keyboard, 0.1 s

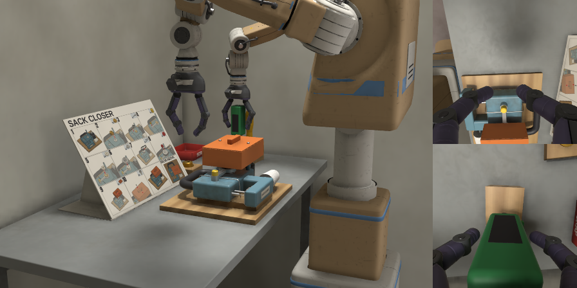R 77 373 1904, 0 100 0, -84 0 54, 61, tips 0 -39 146, 0 39 147. L -72 272 1323, 0 100 0, -91 0 41, 27, tips 0 22 146, 0 -22 146. Base. Camera 512, 0 23 97, 100 0 0

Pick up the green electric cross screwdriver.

R> x10
